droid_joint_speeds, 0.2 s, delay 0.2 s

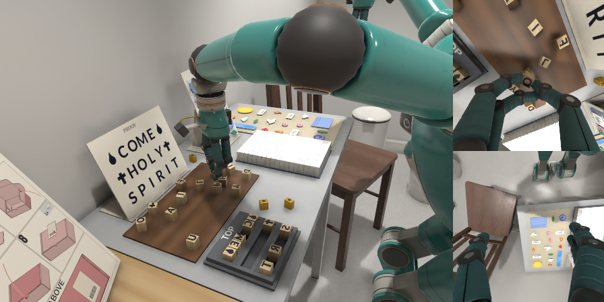R joints 154 90 -77 127 134 -104 -14, 328 -216 1043, 0 0 -100, 0 100 0, 126, tips 0 -75 146, 12 74 147, -12 74 147. L joints 142 85 -115 102 -71 76 5, 522 316 848, -1 0 -100, 83 -55 -1, 0, tips 0 13 145, 12 -16 147, -12 9 131. Torso joints 329. Base. Camera 195 842 1223, 43 -77 -47, -88 -47 -4

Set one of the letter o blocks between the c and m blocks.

[0.00, 0.00, 0.00, 0.00, 0.00, 0.00, 0.00, 0.00, 0.000, 0.000, 0.000, 0.000, 0.000, 0.000, 0.000, 0.000, 0.000, 0.07, 0.67, -0.02, 0.38, -0.17, 0.24, 1.11, 1.00, 0.000, 0.000, 0.000, 0.000, 0.000, 0.000, 0.000, 0.000, 0.000, 0.000, 0.000, 0.000, 0.00]
